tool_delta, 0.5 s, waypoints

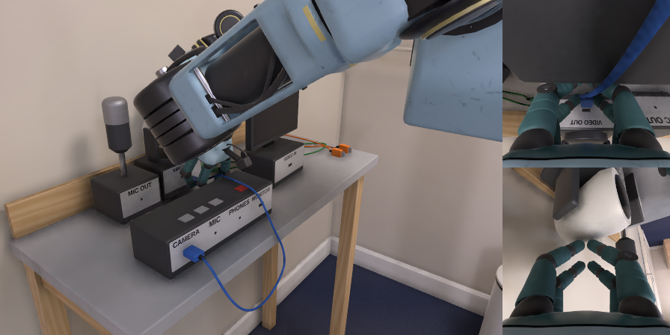R -198 225 845, -70 70 -15, 21 0 -98, 2, tips 18 -9 131, 19 9 131, -19 9 131, -19 -9 131. L -103 381 780, -27 94 21, -61 0 -79, 0, tips 18 2 130, 19 -7 131, -19 -14 131, -19 16 130. Base. Camera 417, 0 40 92, 100 0 0

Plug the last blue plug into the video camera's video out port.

R504500504500501500503t501500501i500501501m500500500r500500500 L485499503501501501500t500476483i500537470m500539473r500462474
